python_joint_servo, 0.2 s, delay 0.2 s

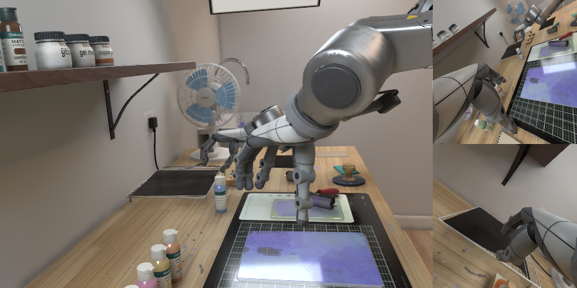R joints 33 37 -57 93 -14 -49 78, 727 -160 83, 45 4 -89, 89 8 45, 43, tips 14 21 134, 25 80 136, 7 80 136, -11 81 131. L joints -13 83 4 121 102 -43 -30, 485 442 202, 12 -12 -99, -67 72 -17, 104, tips 9 10 133, 24 -108 136, 7 -112 136, -11 -113 131. Torso joints 794. Camera 445 988 406, 22 -95 -21, -97 -22 -7
right.servo_j([0.573, 0.649, -0.990, 1.619, -0.251, -0.855, 1.359])
right.gripper.move(0.043)
right.move_thumb(0.014, 0.021, 0.134)
right.move_index(0.025, 0.080, 0.136)
right.move_middle(0.007, 0.080, 0.136)
right.move_ring(-0.011, 0.081, 0.131)
left.servo_j([-0.219, 1.456, 0.067, 2.116, 1.774, -0.753, -0.524])
left.gripper.move(0.104)
left.move_thumb(0.009, 0.010, 0.133)
left.move_index(0.024, -0.108, 0.136)
left.move_middle(0.007, -0.112, 0.136)
left.move_ring(-0.011, -0.113, 0.131)
torso.move(0.794)

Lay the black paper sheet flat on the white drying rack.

right.servo_j([0.641, 0.633, -1.030, 1.530, -0.124, -0.835, 1.326])
right.gripper.move(0.046)
right.move_thumb(0.014, 0.020, 0.134)
right.move_index(0.025, 0.082, 0.136)
right.move_middle(0.007, 0.082, 0.136)
right.move_ring(-0.011, 0.082, 0.131)
left.servo_j([-0.222, 1.457, 0.071, 2.118, 1.776, -0.753, -0.524])
left.move_index(0.025, -0.112, 0.135)
left.move_middle(0.007, -0.113, 0.136)
